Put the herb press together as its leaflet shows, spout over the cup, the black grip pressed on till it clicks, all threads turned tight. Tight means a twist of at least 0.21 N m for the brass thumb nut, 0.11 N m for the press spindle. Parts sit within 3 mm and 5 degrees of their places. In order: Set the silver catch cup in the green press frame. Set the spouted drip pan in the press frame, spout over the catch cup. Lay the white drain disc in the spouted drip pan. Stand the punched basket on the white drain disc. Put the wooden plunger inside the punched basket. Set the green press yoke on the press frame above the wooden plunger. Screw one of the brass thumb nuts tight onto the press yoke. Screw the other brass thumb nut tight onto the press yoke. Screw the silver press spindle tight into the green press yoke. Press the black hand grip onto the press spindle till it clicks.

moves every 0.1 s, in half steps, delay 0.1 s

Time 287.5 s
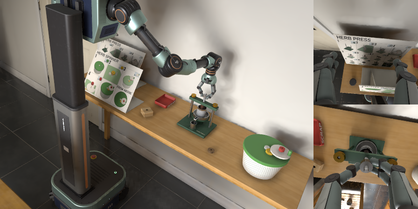C534 R598714609499600499586500449020t500481645i512518646m488517646e535648562 L434673730528587541583500444126t500575645i512426647m488426647e374673663

R500496500500622498500
R500496500500620498500
R500496500500616500500
R500496498502618500500
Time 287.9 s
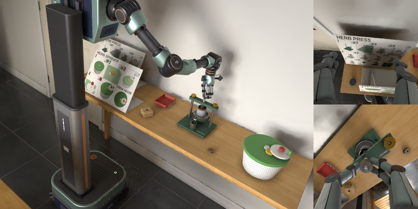C534 R598715610500600499516500401020t500481645i512518646m488517646e535648562 L435673730528587541583500444126t500575645i512426647m488426647e374673663

R500496498500616500500
R498496498500596500500
R498496498500554500500
hold
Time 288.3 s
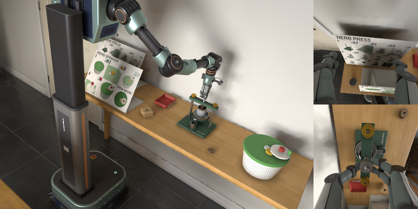C534 R598715610499600500445500417020t500481645i512518646m488517646e535648562 L435673730528587541583500444126t500575645i512426647m488426647e374673663

hold
R498496498500496498500t500525489i500482493m500482493
R498496498500492498500t500511496i500492497m500492497
R498496498500490500500t500499500i500501500m500501500
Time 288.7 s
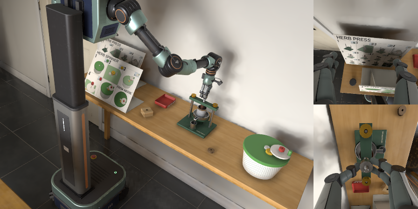C534 R598715610500600500444500417020t500481645i512518646m488517646e535648562 L435673730528587541583500444126t500575645i512426647m488426647e374673663

R498496498502484500500t500498500i500502500m500502500
R498496498502448500500t500497500i500503500m500503500
R498496498500406500500t500497500i500503500m500504500
R498498498500386500500t500497500i500503500
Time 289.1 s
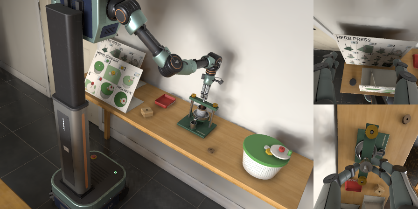C534 R598714609500600500469500405026t500477645i512521646m488520646e535648562 L435673730528587541583500444126t500575645i512426647m488426647e374673663

R496498501500386500500
R496498501500384500500i500502500m500503500
R496498501500380500500i500502500
R498498498500384500500
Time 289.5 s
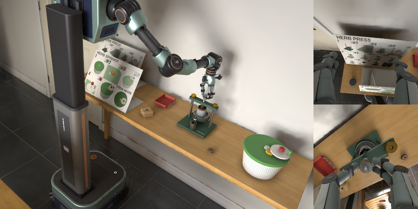C534 R598715610499600500551500414031t500475645i512523646m488523646e535648563 L435673730528587541583500444126t500575645i512426647m488426647e374673663

R498496498502384500500t500499500
R498496498502384500500m500501500
R498496498500384498500
R496498501500382498500
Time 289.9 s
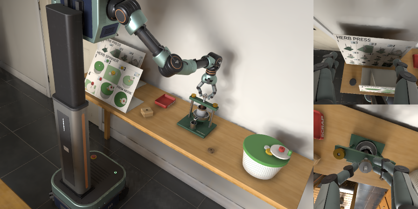C534 R598714609499600500596500471033t500474645i512524646m488524646e535648562 L435673730528587541583500444126t500575645i512426647m488426647e374673663

R496498501500382500500
R496498499500382500500
R498496498500380500500
R498498498500382500500
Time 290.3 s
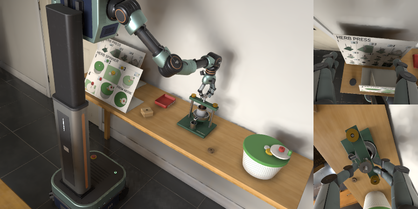C534 R598715609500600500578500562034t500474645i512525646m488525646e534648562 L435673730528587541583500444126t500575645i512426647m488426647e374673663

R498498498500384500500
R498498500500384500500
R498496500500382500500
R496496501500380500500
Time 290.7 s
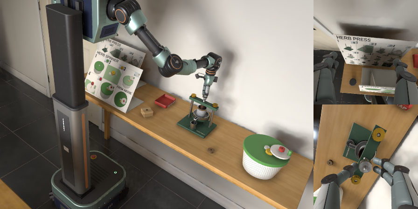C534 R598715609500600500505500600034t500474645i512525646m488525646e535648562 L435673730528587541583500444126t500575645i512426647m488426647e374673663

R498496498500384498500
R498498498500384498500
R498498498500382500500
R496498499500382500500
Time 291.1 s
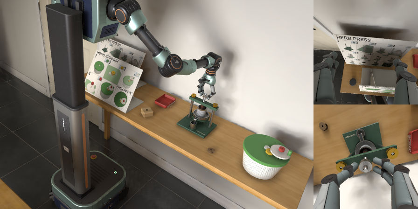C534 R598715609500600500427500569034t500474645i512525646m488525646e534648562 L435673730528587541583500444126t500575645i512426647m488426647e374673663

R498498498500392500500
R498498498500430500500
R498496500500474500500
R496496501
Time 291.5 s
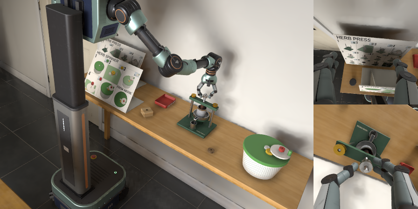C534 R598715609500600500401500513034t500474645i512525646m488525646e535648562 L435673730528587541583500444126t500575645i512426647m488426647e374673663

hold
Rt500504500i500497500m500496500
R498498498500504500500t500505500i500496500
R498498498500508500500m500495500
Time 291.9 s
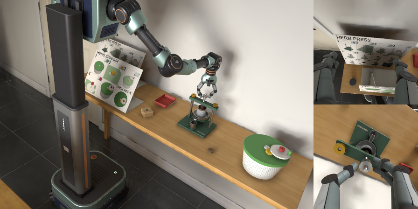C534 R598714609500600500401500513033t500474645i512524646m488525646e535648562 L435673730528587541583500444126t500575645i512426647m488426647e374673663

R498498500500510500500t500505500i500496500m500495500
R498496500500510500500t500499500i500496500m500495500
R496496499500510500500t500499500i500496500m500495500
R496498499500516498500i500501500m500495500
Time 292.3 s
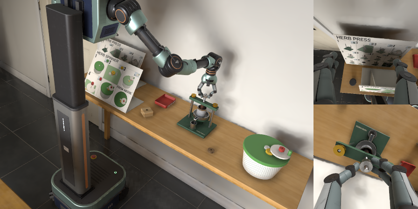C534 R598714610500600500402500520025t500477646i512520646m488519647e535648562 L435673730528587541583500444126t500575645i512426647m488426647e374673663

R498498498500550498500t500513496i500494498m500494498
R498498498500586500500t500524490i500486495m500486494
R498498498500604500500t500528488i500482493m500483492
R496498501500606500500t500521491i500486495m500485494
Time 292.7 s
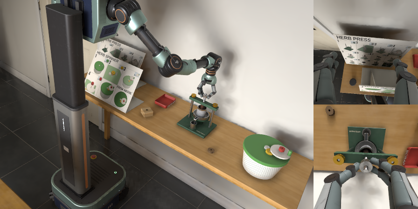C534 R598715609500600500420500560021t500480645i512518646m488517646e535648562 L435673730528587541583500444126t500575645i512426647m488426647e374673663

R496496501500606500500t500521491i500485494m500484493
R496496501502606500500i500484494m500484494
R496498501500608500500t500523490i500483494m500483493
R496496501500610500500t500525488i500482493m500482492
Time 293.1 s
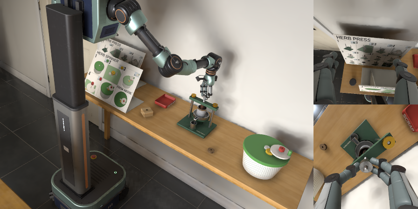C534 R598715609500600500475500597020t500480645i512518646m488517646e535648562 L435673730528587541583500444126t500575645i512426647m488426647e374673663

R496496501500608500500t500526487i500480492m500480491
R496498503500604500500t500528486i500479492m500479491
R496496503500578500500i500479491
R496496503500552498500
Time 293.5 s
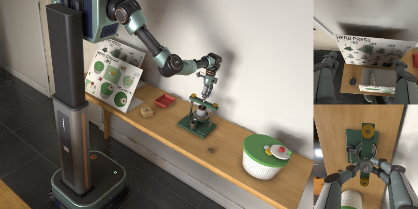C534 R598715609500600499557501582020t500480645i512518646m488517646e535648562 L435673730528587541583500444126t500575645i512426647m488426647e374673663

R498496502500538498500
R498496502500536500500
R498496502502536500500
R498496502502536500500
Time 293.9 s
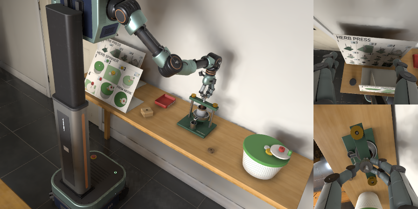C534 R598715609500600499578501562020t500480645i512518646m488517646e534649563 L435673730528587541583500444126t500575645i512426647m488426647e374673663

R498496502500536500500
R498496502500536500500
R498496502500536498500
R498496502500536498500
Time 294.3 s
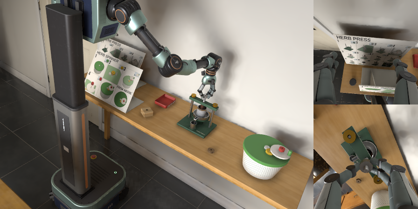C534 R598715609499600500592501539020t500480645i512518646m488517646e535648563 L435673730528587541583500444126t500575645i512426647m488426647e374673663

R498496502500536500500
R498496502502536500500
R498496502502536500500
R498496502500536500500
